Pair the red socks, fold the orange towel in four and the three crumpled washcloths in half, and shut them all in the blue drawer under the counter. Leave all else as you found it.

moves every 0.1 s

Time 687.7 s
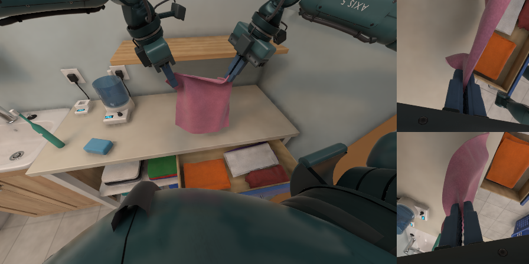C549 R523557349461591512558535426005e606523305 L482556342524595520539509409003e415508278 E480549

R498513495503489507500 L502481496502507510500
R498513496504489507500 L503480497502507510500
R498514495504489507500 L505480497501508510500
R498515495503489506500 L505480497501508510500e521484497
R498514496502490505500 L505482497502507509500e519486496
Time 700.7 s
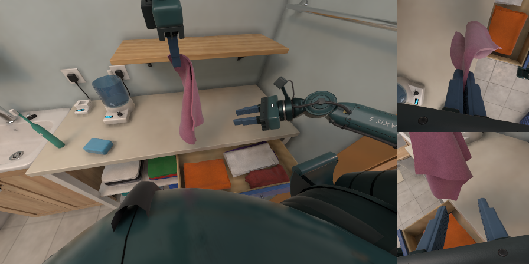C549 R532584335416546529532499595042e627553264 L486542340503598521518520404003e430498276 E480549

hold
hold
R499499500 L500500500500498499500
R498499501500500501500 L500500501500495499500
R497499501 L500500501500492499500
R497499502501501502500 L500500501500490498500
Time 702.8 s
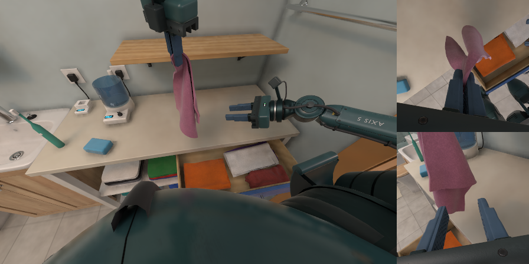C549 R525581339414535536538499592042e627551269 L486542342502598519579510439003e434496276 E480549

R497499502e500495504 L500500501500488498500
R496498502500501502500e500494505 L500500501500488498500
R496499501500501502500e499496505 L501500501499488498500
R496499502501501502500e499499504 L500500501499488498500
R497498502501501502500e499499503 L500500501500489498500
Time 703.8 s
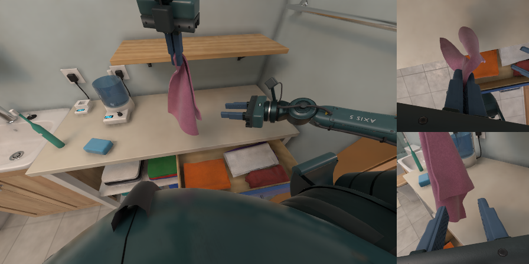C549 R521580341413528540541500591042e626550273 L486542343502598517597502477003e436496276 E480549

R497498502500501502500 L500500501500488497500
R496499502500501502500 L500500501499489498500
R497499502501501502500 L500500501499489498500
R497499502501501501500 L501500501499490498500
R497499501500501501500 L500500501500491498500
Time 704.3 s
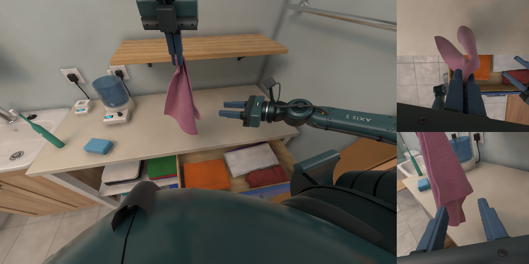C549 R519579342413525542543500590042e626550275 L486542343502599516600498496003e437496276 E480549

R498499501500501501500 L500500501500493499500
R499500501 L500500500500495499500e503497498
hold
L500500500500499500500
hold
hold
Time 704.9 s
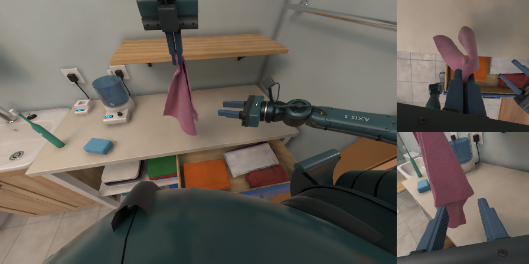C549 R519579343413525542543500590042e625550276 L486542343502599516600497503003e438495275 E480549

hold
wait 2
R499500499500500500493 L500500500500497500500
R498501499 L500500500500494500500
R498502498501501501500 L500499500500491500500
R498502498501501501493 L500499500500490500500
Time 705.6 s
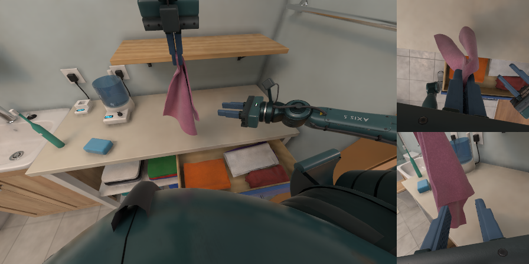C549 R518579342413524543544500590035e625550276 L486542343501599516599497510003e439495275 E480549

R497502498 L500500500500489500500
R497503499500501500500 L500500501500489500500
R497503499500502500500 L500500501500488500500
R497503498 L500500500500488500500
R497503497501501501500 L500500500500489500500
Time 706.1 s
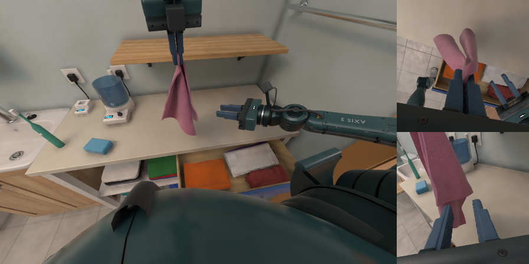C549 R517581341414523545546500589028e625549277 L486542344498599516595497530003e441494275 E480549

R498503498501501501500 L499500500500489500500
R498502499500501500500 L500500500500489500500
R497502498500501500500 L500499500500490500500
R496501498500501501500 L500499501500491500500
R497501498501501501500 L500500501501490500500
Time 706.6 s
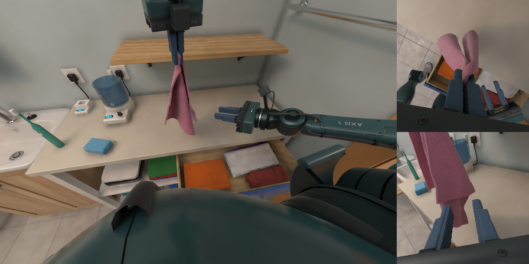C549 R515582340414522547548500588028e625550278 L486542344495599515589497546003e444494275 E480549

R497503498 L500500500501489500500
R497503498501501502500 L500500500500488500500
R497503498 L500500500500489500500
R497502498 L500500500500491500500
R498502499 L499499500500493500500
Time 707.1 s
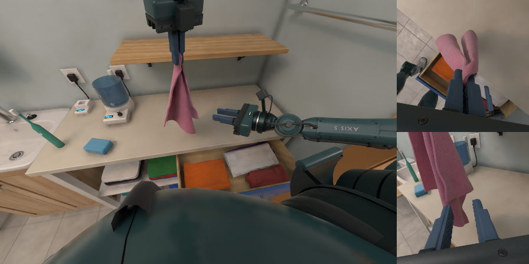C549 R514583339415521548549500587028e624548280 L486542344492599515578497562003e446494275 E480549

R498501499500501500500 L499500500500494500500
L500500500500496500500
hold
R500500500
hold
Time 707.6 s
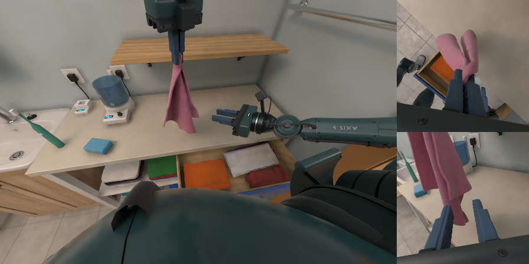C549 R513583339415520549550500587028e624547282 L486542344492599514575497567003e447494275 E480549

hold
hold
hold
hold
hold
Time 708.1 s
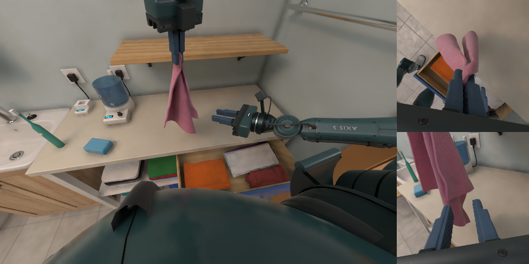C549 R513583339415521549550500587028e624547282 L486542344492599514575497566003e447494275 E480549

hold
hold
hold
hold
hold
hold
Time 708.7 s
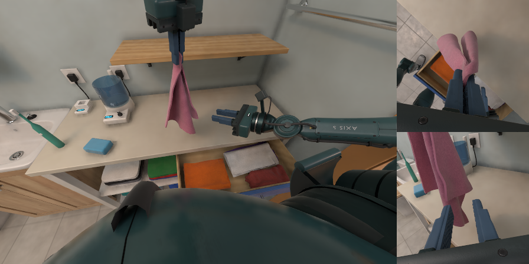C549 R513583339415521549550500587028e624547282 L486542344492599514575497566003e447494275 E480549

hold
hold
hold
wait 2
R499500500
R496501500
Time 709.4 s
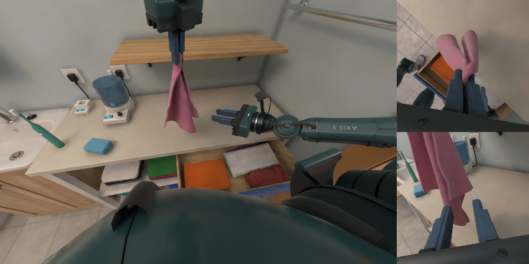C549 R513583339415520549550500587028e623547282 L486542344492599514575497566003e447494275 E480549

R491502499501501501500
R485502498501501502500
R481503498501502502500e485489531 Le500500500
R479504499e482493533
R479504500500501501500e481497531
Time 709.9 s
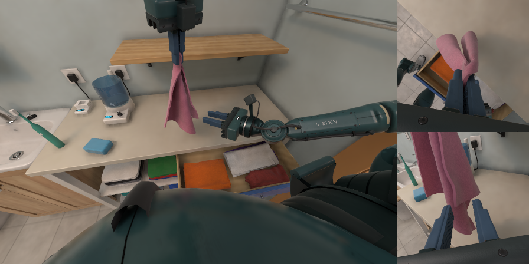C549 R505585339416518551552500585028e617542295 L486542344492599514575497566003e447494275 E480549

R480503505e482500527
R482503508e482501523
R485503510e484502519
R488501510e488502514 L500500500
R492501508e492503509
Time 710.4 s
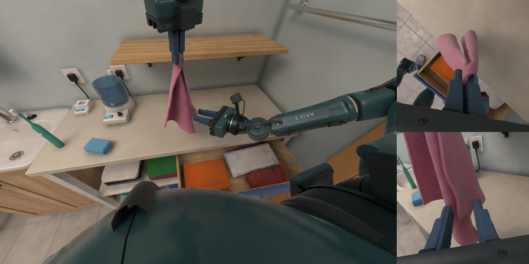C549 R496586343416517551552500585028e609542306 L486542344492599514575497566003e447494275 E480549

R495501505e495503506
R497501503e497502503
hold
hold
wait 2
R500500500500501500491
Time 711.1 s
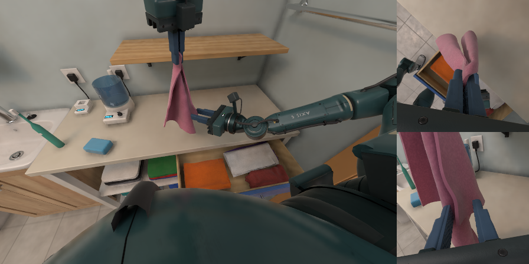C549 R495586344416518551552500585028e607543307 L486542344492599514575497566003e447494275 E480549

hold
R500500500500500500491
R500500500500500500491
R501500500500500500494
R500500499500500500496
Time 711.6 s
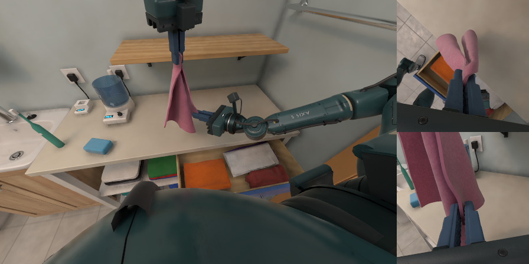C549 R495586344416518552553500585007e607543308 L486542344492599514575497566003e447494275 E480549

hold
R500500500500500500497
hold
hold
hold
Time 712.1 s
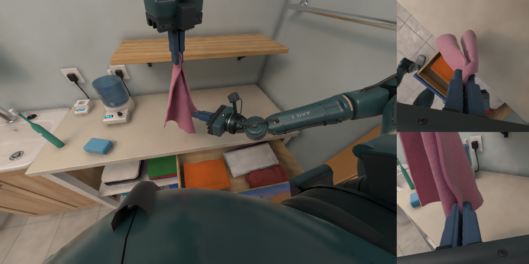C549 R496586344416518552553500585003e607543307 L486542344492599514575497566003e447494275 E480549

hold
hold
hold
hold
R502500501500498497500 L500500500500502500500
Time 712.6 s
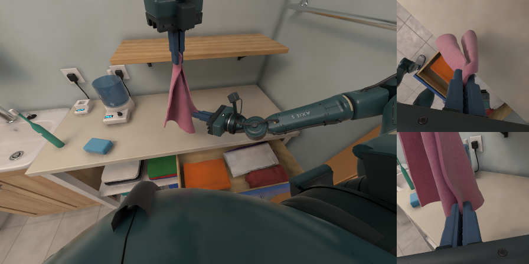C549 R496586344416518552553500585003e608543307 L486542344492599514575497566003e447494275 E480549

R505500501499496494500 L500500500499505501500
R508500502498495492500e511497488 L500500500499508501500
R510500502498493491500e512498485 L501501500499511501500
R512499501498492491500e510493486 L500501499500512501500
R512498501498492492500e506486490 L500502499500512500500
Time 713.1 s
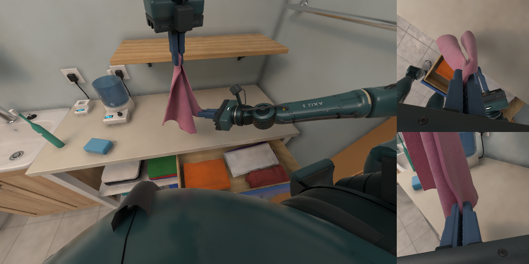C549 R500586345415531541542496591003e612541302 L486543344492599515585499552003e446495275 E480549

R511497502497492493500e504483493 L500501499499512500500
R511497502497491494500 L500502499499512501500
R511496502497491496500 L500503499499512501500
R511496501498491496500e506497492 L500503498499512501500
R511496501498491496500e506504492 L500503498499512501500
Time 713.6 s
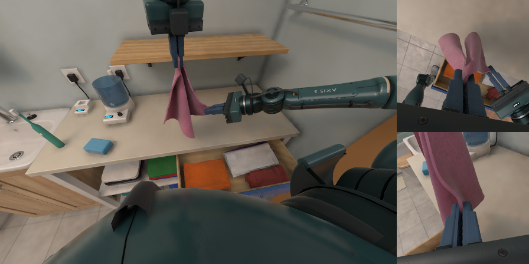C549 R506584345412541526527497596003e615535298 L486544343494599514594501533003e443495276 E480549

R511497501497491497500e506508493 L501503498499512501500
R511497500497491498500e504508495 L501503498499512500500
R511496500498491498500e503507496 L500503498499512500500
R511495500499490498500e502506498 L500503498499512500500
R511495501499490498500e500504500 L501503498499512501500
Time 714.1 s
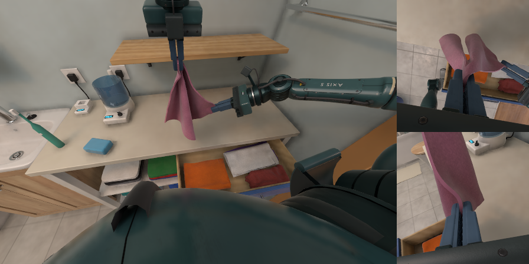C549 R512582346411545510510499599003e617539295 L486545342497599514599502512003e441496276 E480549

R511495500499490498500e499502502 L501503498500512501500
R511495500499489498500e499503503 L500504497500512501500
R512494499499490496500 L500504497500513501500
R512492499500491495500 L501505496499513502500
R513490498501492494500 L501505495499513502500
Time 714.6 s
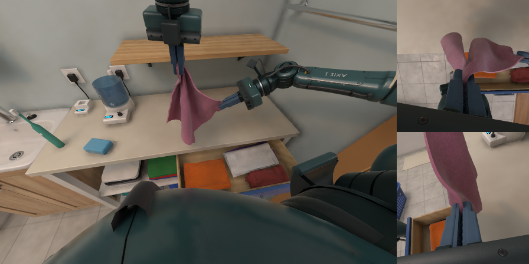C549 R519579345414551494493500600003e617539295 L486548340497599514599504489003e438496276 E480549

R514490497501493493500 L501505494500513502500
R515489497501495492500 L501505494500513502500
R515488496501496491500 L501506493499513502500
R515488495502498490500 L502507493499513502500
R515487494502499489500 L502507492500513501500
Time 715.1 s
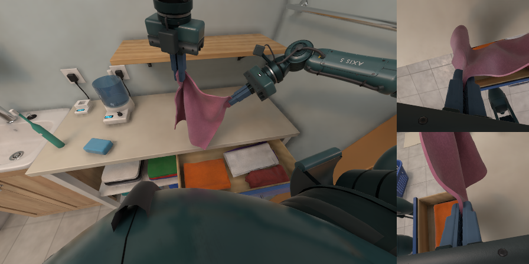C549 R527573343424564491487499599003e618538293 L487551337497599514594508467003e435496276 E480549

R514488493502500489500 L501507491500513501500
R513489493502501489500 L501507491499513502500
R513490492501503489500 L502508491499514502500
R513491492501503490500 L502509490499514502500
R511493491500503491500 L501508490500513502500
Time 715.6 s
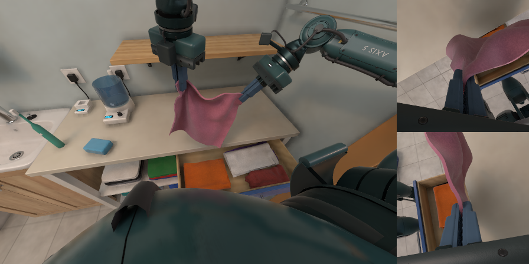C549 R534568339437578495491498600003e620538290 L488555332497599514583510445003e432497276 E480549

R510494491500502492500 L501508489500513502500
R509497491499501493500 L502508489499513502500
R508499490498501494500 L503509489499513502500
R507500488497500494500 L503509487499514501500
R507500486497498494500 L503509485499515501500
